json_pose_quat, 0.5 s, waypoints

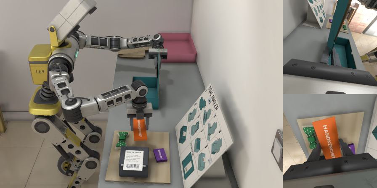R 431 -405 97, 0 0 -100, 100 3 0, 58. L 559 73 164, -8 -90 -42, -100 9 0, 9. Base. Camera 380 -1558 1001, 4 85 -53, 100 -5 0
{"right": {"position": [0.431, -0.405, 0.097], "rotation": [0.000, 0.697, 0.717, 0.001], "gripper": 0.058}, "left": {"position": [0.559, 0.073, 0.164], "rotation": [0.397, 0.569, -0.621, 0.365], "gripper": 0.009}, "base": [0.000, 0.000, 0.000]}

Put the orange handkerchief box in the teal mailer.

{"right": {"position": [0.436, -0.288, 0.109], "rotation": [0.002, 0.719, 0.695, 0.000], "gripper": 0.056}}
